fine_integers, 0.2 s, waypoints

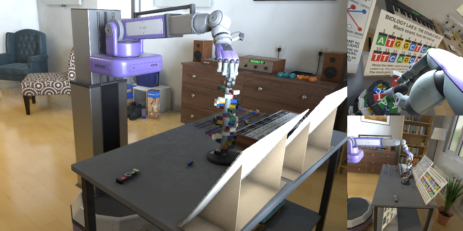R 730 -119 305, 0 0 -100, 77 -64 0, 15, tips 15 30 122, 23 60 122, 6 61 124, -8 30 74, -17 31 64. Base. Camera 1260 -1090 525, -60 74 -31, 77 63 3
72950,-11888,30541,-28422,-13330,-41,1545,1494,3001,12172,2347,5993,12234,585,6097,12357,-821,3042,7355,-1676,3090,6443,0,0,0

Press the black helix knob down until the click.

72955,-11899,30361,-28424,-13317,-41,1694,1505,2922,12157,2331,6087,12225,581,6178,12340,-824,3155,7609,-1768,3101,6719,1,23,0
